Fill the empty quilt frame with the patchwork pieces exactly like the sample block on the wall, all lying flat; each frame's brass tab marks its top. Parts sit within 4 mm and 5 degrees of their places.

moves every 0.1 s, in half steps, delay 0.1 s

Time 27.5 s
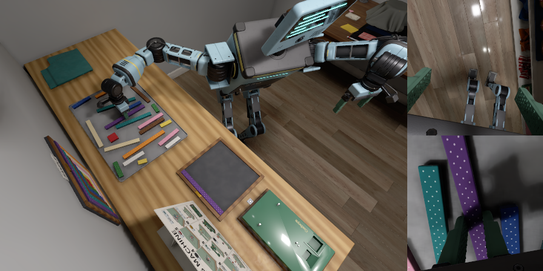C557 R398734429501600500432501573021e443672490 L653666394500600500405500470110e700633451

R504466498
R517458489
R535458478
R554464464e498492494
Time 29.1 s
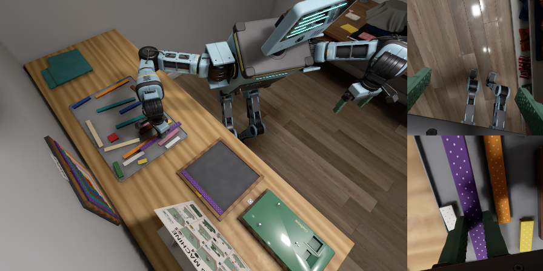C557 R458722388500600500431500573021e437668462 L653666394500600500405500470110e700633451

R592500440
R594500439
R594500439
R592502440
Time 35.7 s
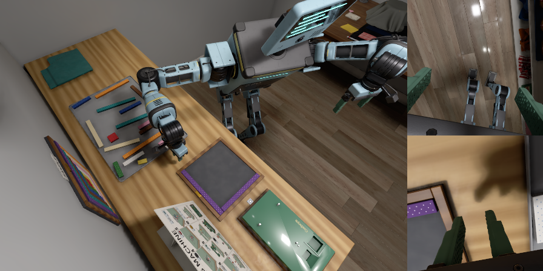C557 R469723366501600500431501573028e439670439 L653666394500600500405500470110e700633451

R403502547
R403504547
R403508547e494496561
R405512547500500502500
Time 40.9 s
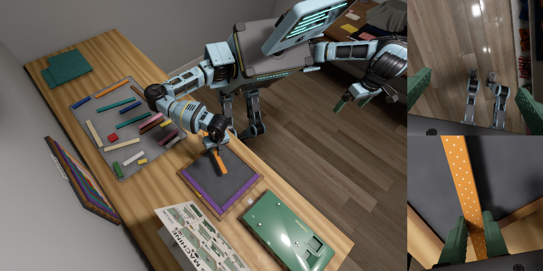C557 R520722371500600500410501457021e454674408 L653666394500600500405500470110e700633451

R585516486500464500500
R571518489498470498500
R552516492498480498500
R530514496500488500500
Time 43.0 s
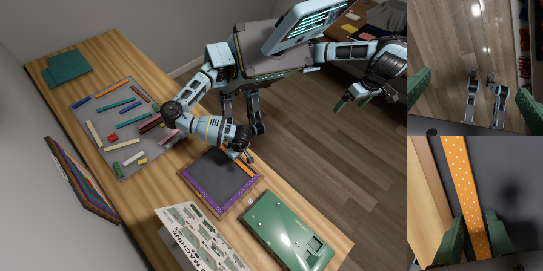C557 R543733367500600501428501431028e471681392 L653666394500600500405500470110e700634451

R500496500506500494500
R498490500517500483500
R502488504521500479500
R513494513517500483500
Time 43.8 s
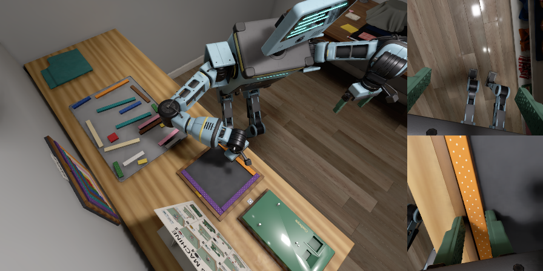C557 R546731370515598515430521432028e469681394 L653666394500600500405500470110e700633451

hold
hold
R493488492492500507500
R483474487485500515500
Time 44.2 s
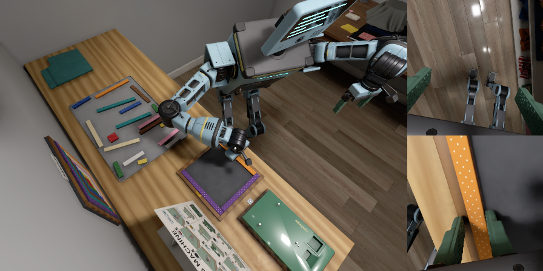C557 R545731370514598514429520432028e469681394 L653666394500600500405500470110e700633451

R470468494483504517500
R457472509487508517500
R435478522491514513500
R420482532494518506500
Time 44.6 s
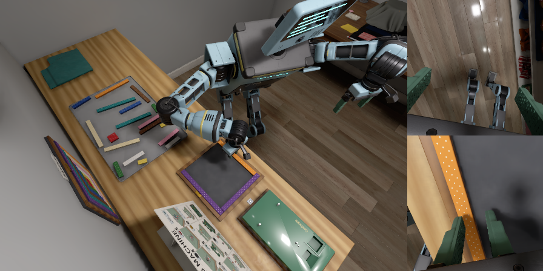C557 R536724371501600503424503435028e464677397 L653666394500600500405500470110e700633451

R406488536498522502500
R401494541500522500500
R399496543500524500500
R401498543500522500500
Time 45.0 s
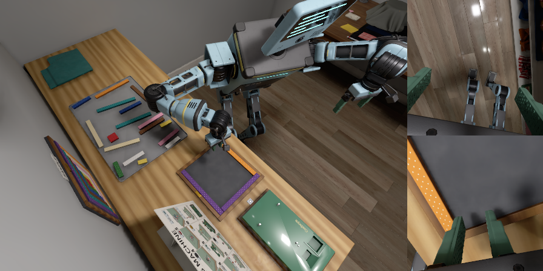C557 R518723378501600501416501446028e452675411 L653666394500600500405500470110e700633451

R399500541502522502500
R399500541502522502500
R399500543500524500500e466486619
R397500543500524500500
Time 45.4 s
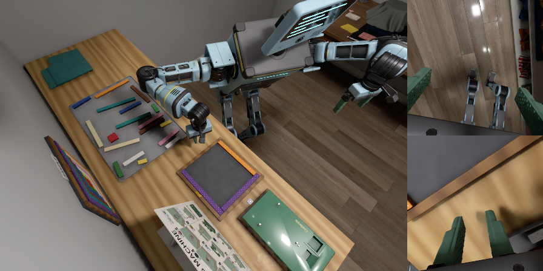C557 R494722389501600501407502464028e439670442 L653666394500600500405500470110e700633451

R399500543500524500500
R399500543500524502500
R399498541500522502500
R397498541500522502500e509492596
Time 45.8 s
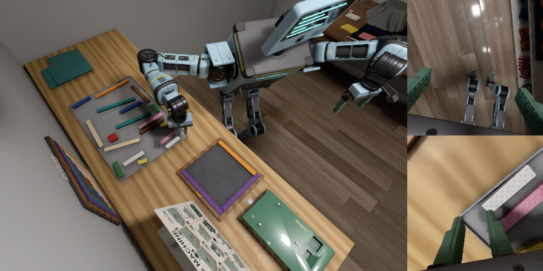C557 R475722397501600501402502478028e437667461 L653666394500600500405500470110e700633451

R397500543500524502500e514496585
R399500543500524500500e515500579
R401500543500522500500e517498567
R399500543500522502500e518494555
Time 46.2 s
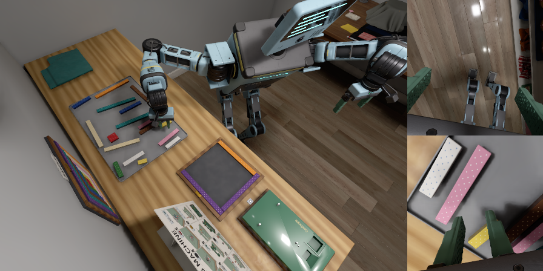C557 R454722406502600500400502496028e439666480 L653666394500600500405500470110e700633451

R397500543500524502500e517494547
R399498543500524502500e515500539
R401498543500522502500e510502525
R401500543500522500500e507502518
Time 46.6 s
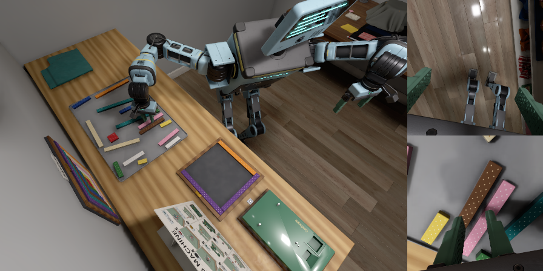C557 R432722416501600500401501513028e443666490 L653666394500600500405500470110e700633451

R401500543500524500500e505498510
R401500543500524502500e502500504
R399498543500524502500e498502496
R399500543500522502500
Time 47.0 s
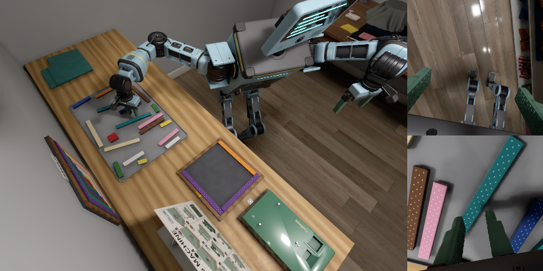C557 R410722425502600500405502530028e444666493 L653666394500600500405500470110e700633451

R401502543500522502500
R401504541502524502500
R401508541502524502500
R403512541500522502500
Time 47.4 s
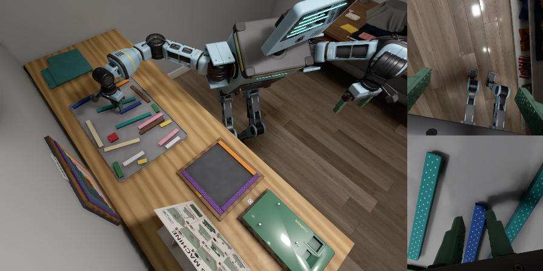C557 R389723435502600500411501546028e443666489 L653666394500600500405500470110e700633451

R416514534500518502500
R436514524500514500500
R459512515500510502500
R478510507500506502500
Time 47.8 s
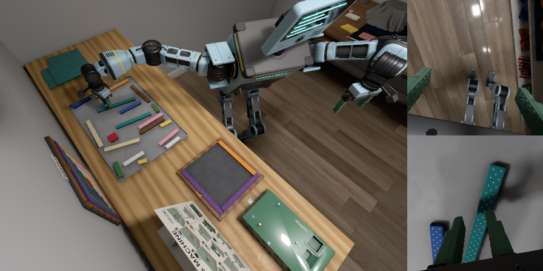C557 R372726442502600500418502557028e439668479 L653666394500600500405500470110e700633451

R490506503
hold
hold
hold
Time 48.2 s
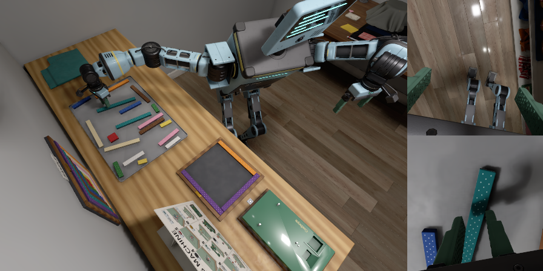C557 R371727443501600500419501559028e439669477 L653666394500600500405500470110e700633451

B500500499
B500501489
B500503472
B500505456
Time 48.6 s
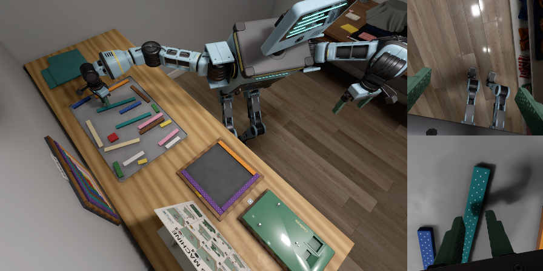C557 R370727447501600500420501560028e439669478 L651666392500600500404500472110e700633450

B500506448
B499506452
B499504466
B500502485
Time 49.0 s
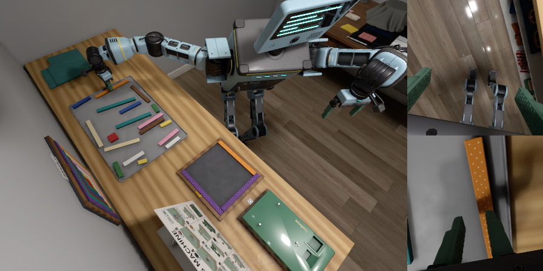C557 R367727480501600499430501572028e440669501 L637666383500600500401500487110e693633432

hold
hold
hold
hold
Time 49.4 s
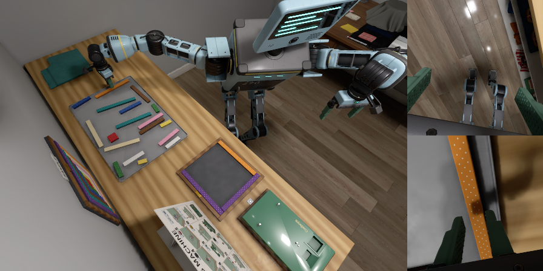C557 R367727480501600499430501572028e440669502 L637666382500600500401500487110e693633431

hold
hold
R502518502
R502536502
R500536502
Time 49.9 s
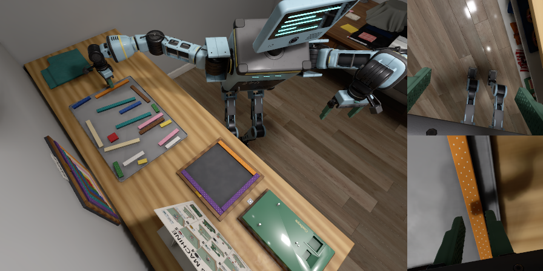C557 R367728480501600499430501572028e440670502 L637666382500600500401500487110e693633431

R500526500
R500512500
hold
R500500500
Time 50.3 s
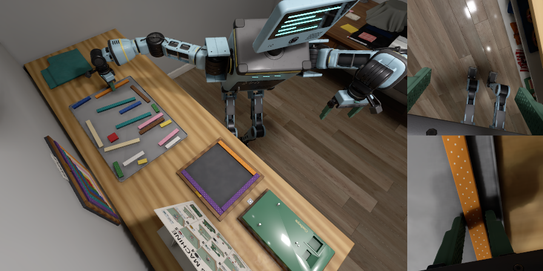C557 R368734480501600499430501572028e440672502 L637666382500600500401500487110e693633431

hold
R500500500500500500487
hold
hold
hold
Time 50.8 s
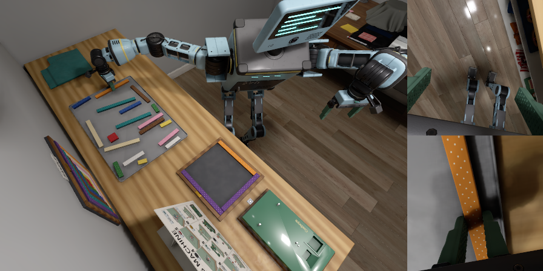C557 R368734480501600499430501572021e440672502 L637666382500600500401500487110e693633431

R500496500500500500491
R500482500
R502466498
R515458487
R528460470
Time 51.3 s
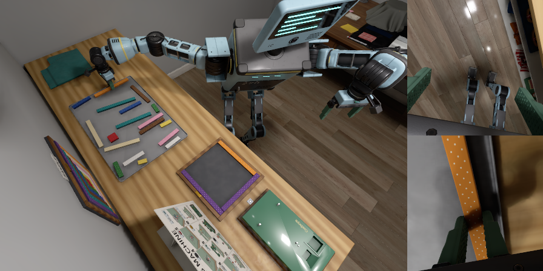C557 R368730480501600499430501572021e440671502 L637666382500600500401500487110e693633431

R545468453
R560476438
R571484429
R577492423
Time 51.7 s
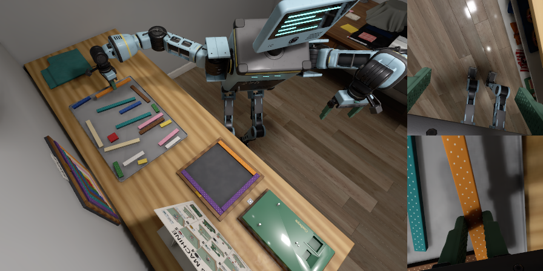C557 R377723471501600500430500572021e443666508 L637666382500600500401500487110e693633431

R579496420
R581500420
R583502420
R583500422e493504488
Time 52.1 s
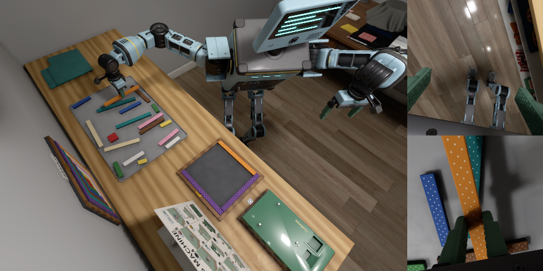C557 R393722454500600500430500572021e445664510 L637666382500600500401500487110e693633431

R583500422498500498500
R583500424
R585502424
R585500424e481504459
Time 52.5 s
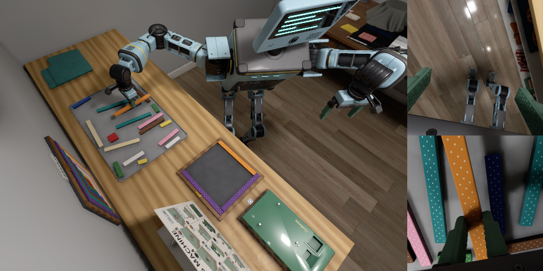C557 R413722436501600500431501572021e442664505 L637666382500600500401500487110e693633431

R585500426e481508455
R585500428e481506449
R587502430e480506443
R587500430e481504433
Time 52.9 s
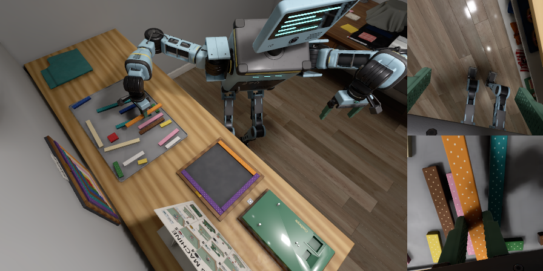C557 R429722422501600500431501572021e439665497 L637666382500600500401500487110e693633431

R589500430e483506425
R588500432e485514421
R590500432
R590502434
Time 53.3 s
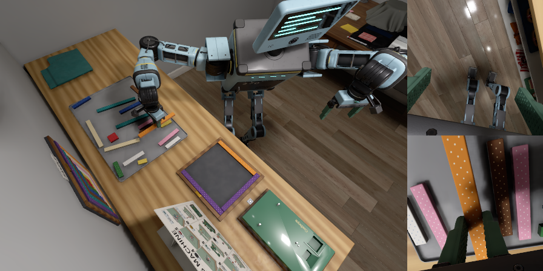C557 R450722405500600500431500572021e434667477 L637666382500600500401500487110e693633431

R592502436
R592500434
R594500435
R594500435
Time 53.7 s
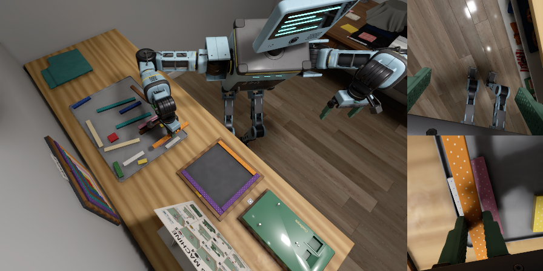C557 R467722392500600500430500572021e434670461 L637666382500600500401500487110e693633431

R592502438
R592506440
R594510439e545514397
R592514444
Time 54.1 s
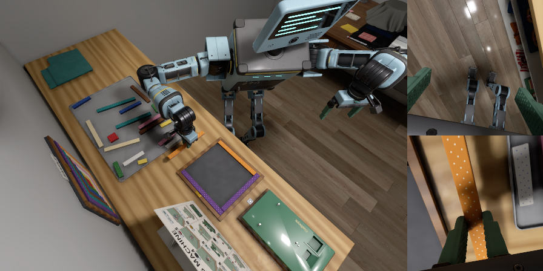C557 R487722378500600500430500572021e440675438 L637666382500600500401500487110e693633431

R581514450500500500500
R562518464
R541516477
R521512487
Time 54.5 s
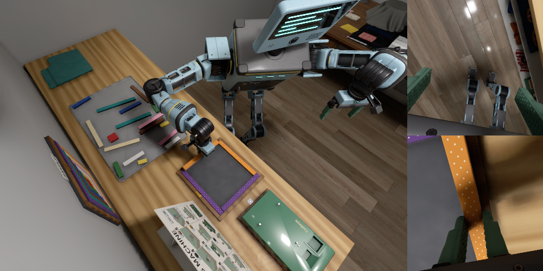C557 R504726368500600500431500572021e450678421 L637666382500600500401500487110e693633431

R508506493
hold
hold
R500508502498500502500
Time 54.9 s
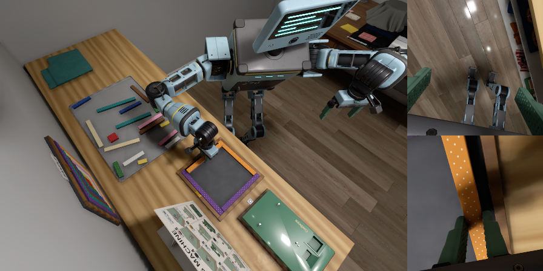C557 R507727366500600500431500572021e452679418 L637666382500600500401500487110e693633431

R500514502496500504500
R500512502
R502508502
R502514502502500498500
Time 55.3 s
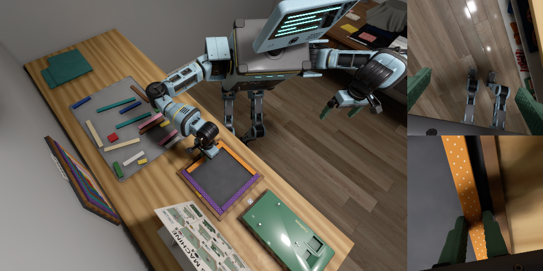C557 R507730366498600498431500572021e452680419 L637666382500600500401500487110e693633431

R500520502504500498500
hold
R500504500
hold
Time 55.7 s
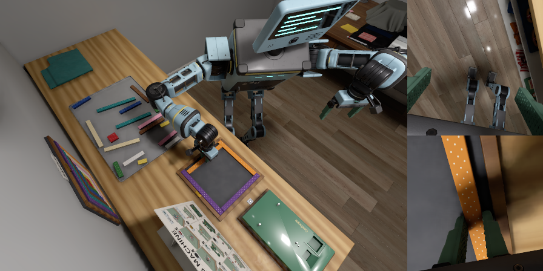C557 R507732366499600500431499572021e452680419 L637666382500600500401500487110e693633431

hold
R500502500500500500510
R500502500500500500507
hold
hold
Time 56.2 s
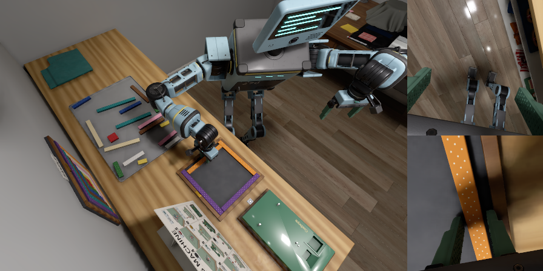C557 R507732366499600500430499572030e452681419 L637666382500600500401500487110e693633431

R500496500506500506500
R500490502517500515500
R496486506521500521500
R489492513517500519500
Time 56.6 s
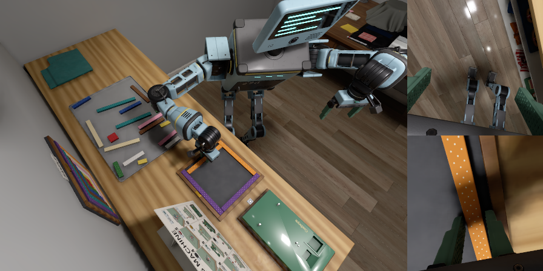C557 R507731367492599508431489571028e454680416 L637666382500600500401500487110e693633431

R483498517511500511500
R485502515
R491502511
hold
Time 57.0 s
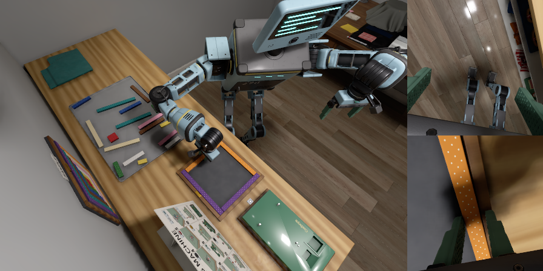C557 R504731370486598514432480570028e456680413 L637666382500600500401500487110e693633431

hold
hold
hold
R507490491493500492500
R511480487485500483500
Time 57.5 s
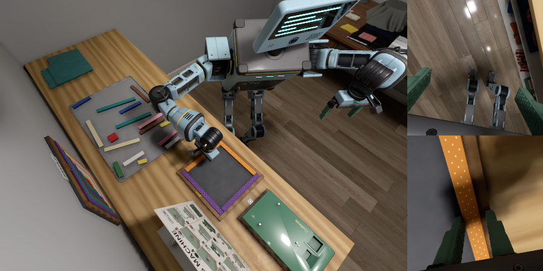C557 R504731370486598514432480571028e456680414 L637666382500600500401500487110e693633431

R498472496481502479500
R475474514483502483500
R450480529489504489500
R431486543495504492500
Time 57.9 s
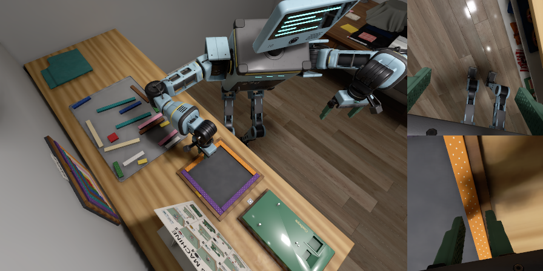C557 R502725370499600501431498573028e447678425 L637666382500600500401500487110e693633431

R417490552498504496500
R412494556498506500500
R410498556500506500500
R410498556502504500500
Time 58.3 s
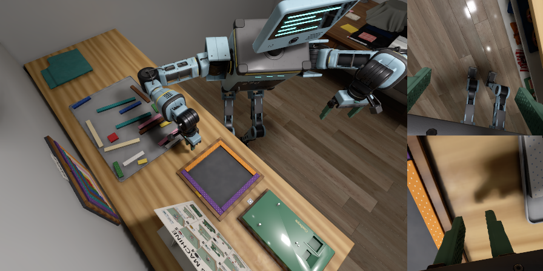C557 R486724380501600499434501575028e439675441 L637666382500600500401500487110e693633431

R408500558502504500500
R410500558500506500500
R408500558500506502500e491482597
R408500558500506502500
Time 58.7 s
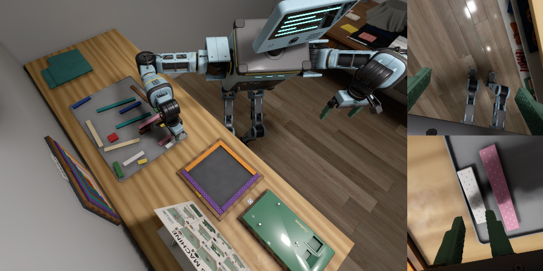C557 R465723395502600499437501578028e434668467 L637666382500600500401500487110e693633431

R410500556500506500500
R410500558500506500500
R410500558500506500500e511490571
R408500558e512496563
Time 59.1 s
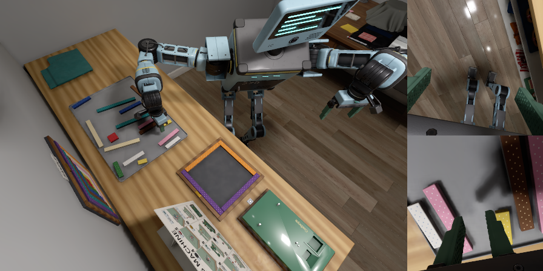C557 R448724406502600499440502580028e435666481 L637666382500600500401500487110e693633431

R408500558502504502500
R408498558502506502500
R410500558500506502500
R410500558500506500500e513498537
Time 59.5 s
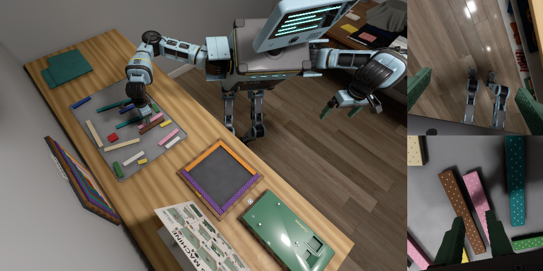C557 R426723420502600500444501583028e438663496 L637666382500600500401500487110e693633431

R410498558500506500500e510502527
R410500558500506502500e507502522
R412502558500506502500e505502514
R410504558500506502500e503504508
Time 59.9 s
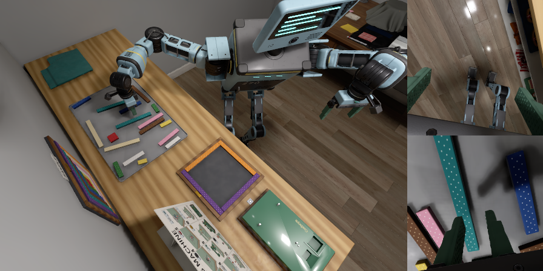C557 R409723431502600499447502585028e440664500 L637666382500600500401500487110e693633431

R408508558
R414512556502504500500
R425516547502506500500
R442516536500504502500
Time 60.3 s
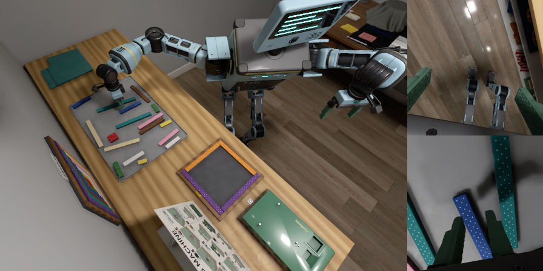C557 R390725444502600499450502586028e440665500 L637666382500600500401500487110e693633431

R463514523
R479510513500502502500
R490506505
hold
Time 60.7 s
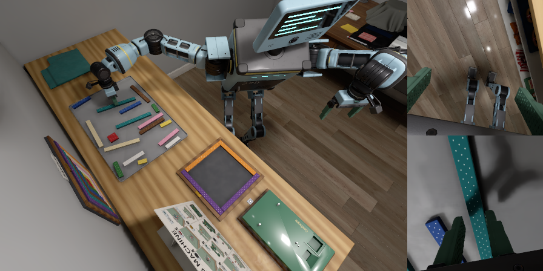C557 R381728449502600499452502588028e439666498 L637666382500600500401500487110e693633431

hold
hold
R502512500
R502522500
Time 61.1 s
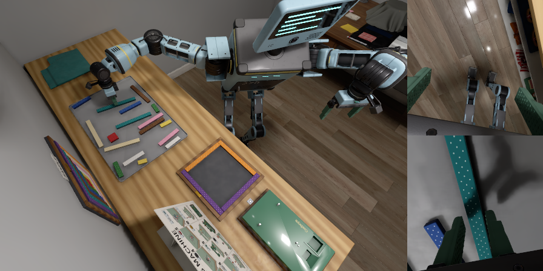C557 R381728449501600499452501588028e439666498 L637666382500600500401500487110e693633431

R500526500
R500522500
R500512500
hold
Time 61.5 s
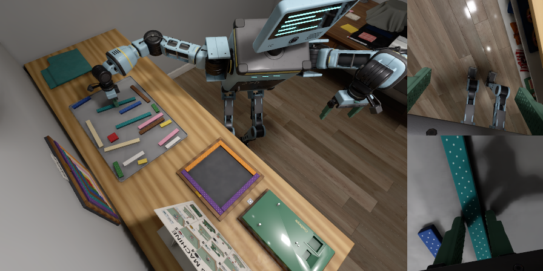C557 R381733450501600499452501588028e439667498 L637666382500600500401500487110e693633431

hold
R500500500500500500487
hold
hold
hold
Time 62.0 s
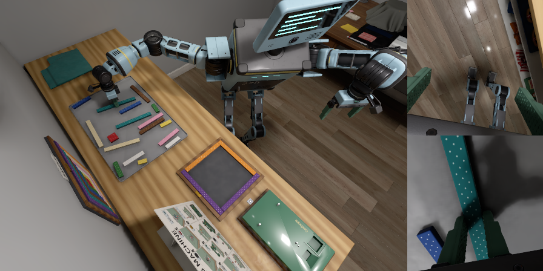C557 R381734450501600499452501588021e439667498 L637666382500600500401500487110e693633431

R500496500
R500482500500500500492
R502466498
R513458487500494500500
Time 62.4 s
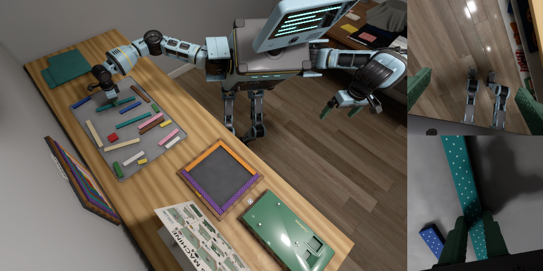C557 R381730449501600499452501588021e439666498 L637666382500600500401500487110e693633431

R530460474500488500500
R549468457500480500500e502496506
R562476444500474500500
R572484433500470500500
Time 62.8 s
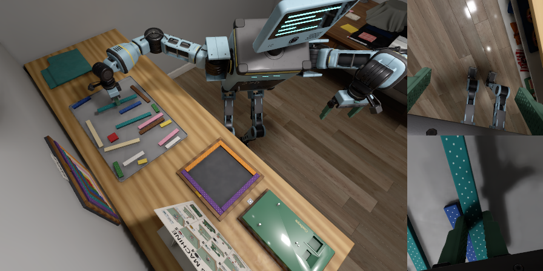C557 R389723443501600499443501582021e439665499 L637666382500600500401500487110e693633431

R577490429500468498500
R581496428500468498500
R581500428500468500500
R579502428500468500500e490508469
